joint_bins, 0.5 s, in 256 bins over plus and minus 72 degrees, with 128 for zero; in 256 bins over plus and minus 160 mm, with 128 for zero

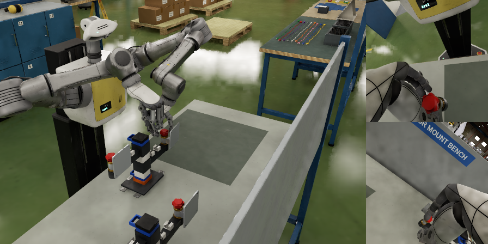R joints 106 88 -75 128 88 -79 66, 564 -279 356, -1 0 -100, 100 0 -1, 11, tips 15 32 134, 17 70 135, 7 47 80, -11 44 71. L joints 115 40 -92 119 131 -56 -59, 440 -27 159, 23 16 -96, 79 54 28, 45, tips 14 -20 134, 26 -82 136, 7 -81 136, -11 -44 71. Torso joints 618. Base. Camera 1157 -1096 940, -44 75 -50, 86 51 1

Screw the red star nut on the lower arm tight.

128 128 128 128 128 128 128 25 128 128 128 128 128 128 128 128 128 128 128 128 165 126 79 148 112 198 225 112 128 128 128 128 128 128 128 128 128 128 128 128 128 128 128 128
